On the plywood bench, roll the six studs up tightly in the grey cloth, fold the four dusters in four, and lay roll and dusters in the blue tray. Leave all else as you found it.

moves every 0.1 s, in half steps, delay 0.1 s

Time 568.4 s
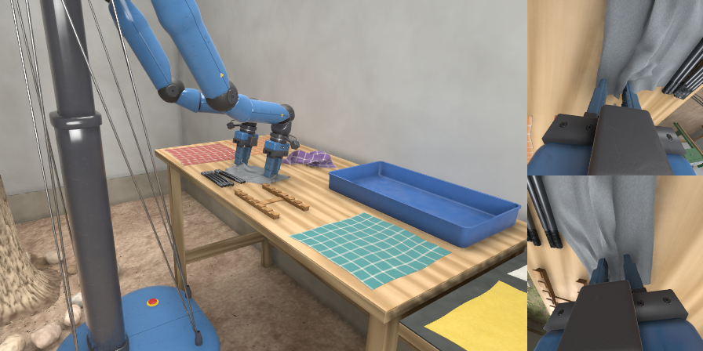C519 R511618590481597487561522576030e472537539 L482617627481597488434478428029e420541607

R514502511 L514500511
R513502510 L511500510
R510502509 L510500509
R510502507 L510502507
R507502506 L509500505
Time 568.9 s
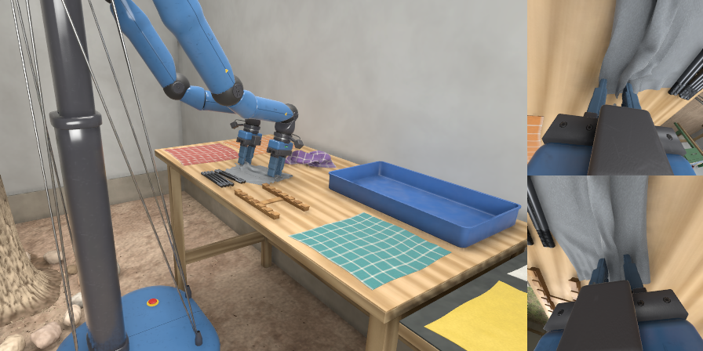C519 R514618592481597487561522576030e476533543 L485617629481597488434478428029e424538609

L503500503
hold
hold
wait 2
R500492500 L500492500
R499484498 L499484498
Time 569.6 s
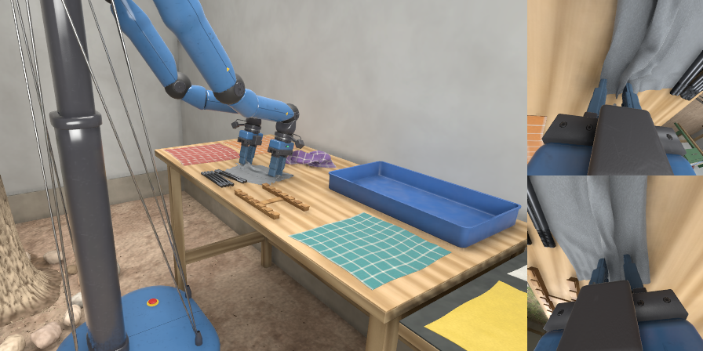C519 R515618593481597488561522576030e477532544 L486618630481597488434478428029e425538610

R497476499 L497476497
R495470498 L494470496
R494468496 L494468496
R494470496 L494470496
R492478497 L494476496
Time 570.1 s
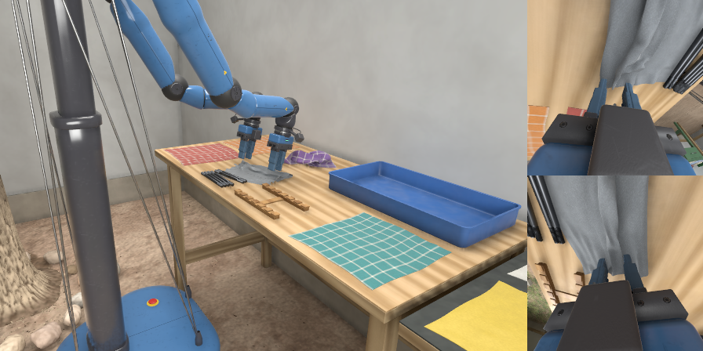C519 R514611592481597488561522576030e474535541 L485611629481597488434478428029e422539609

R491486495 L494484496
R487492495500500500500 L491490495500500500500
R481498495501500497500 L489494496
R471500498502502495500 L486496497502498499500
R462500499502504495500 L482496499503498497500
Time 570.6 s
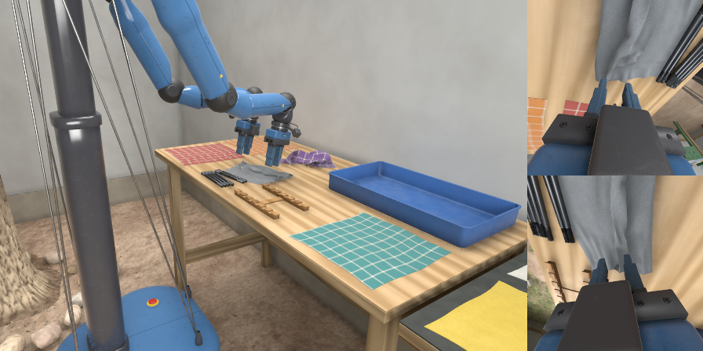C519 R511607591482598488561521576030e471538538 L483607628481597488434478428029e419541607

R455502498504506494500 L478496499
R449502498505506491500 L476496500503498497500
R443502499505506491500 L476496500503498497500
R441502500505506491500 L474496500503498497500
R441504500505506491500 L472498501504496494500
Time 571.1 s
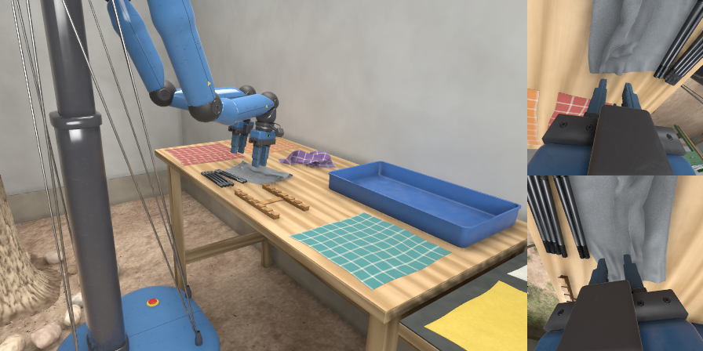C519 R498608591488599493567513573030e460544530 L477606628484598490435482426029e411544605

R442504502505506491500 L470498502504496494500
R444504501505506491500 L469498503504498494500
R446504502506506493500 L469498505505498496500
R453504503504506494500 L469498505505496496500
R460504502502504495500 L469498503504496494500
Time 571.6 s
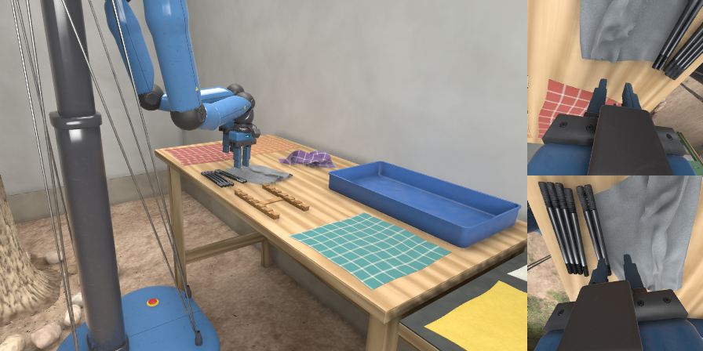C519 R482609591497600498571504570030e450548520 L469605629490599494436489424029e401547602

R470504500503502497500 L470500502504496494500
R478504501 L471500504504496494500
R485508500 L473498503504498494500
R489512500500500500500 L475498502505498496500
R494514501 L477498503505498496500
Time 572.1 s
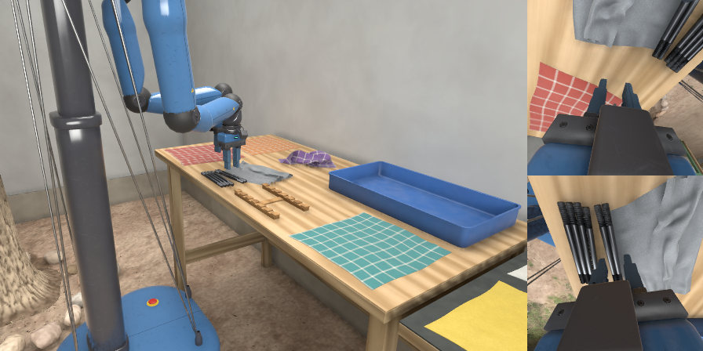C519 R475610592500600500573500568030e447548517 L460605630496600497438495422029e390549598

R496516502 L477500503503498497503
R496514502 L481500502503498497500
R498510501 L486500502503498497500
R500506500 L492500501
hold
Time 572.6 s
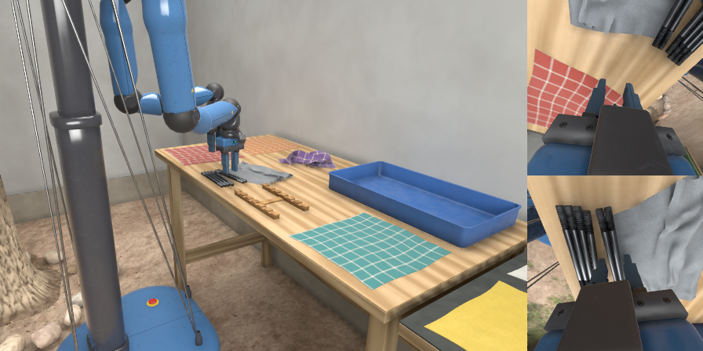C519 R473614592500600499573500568030e446548517 L455604630500600500440500420032e384549595

hold
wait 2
R497502499
R497508499
R497512499
R498512501
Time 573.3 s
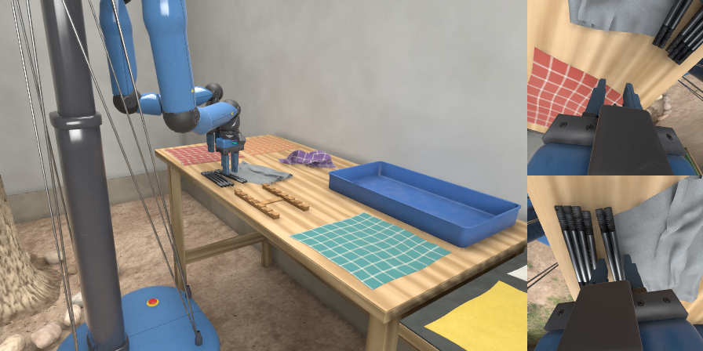C519 R473615592500600500573500568030e446548517 L455605630500600501440500420032e383549594

R498510501
R497510499
R499510498
R499506498
hold
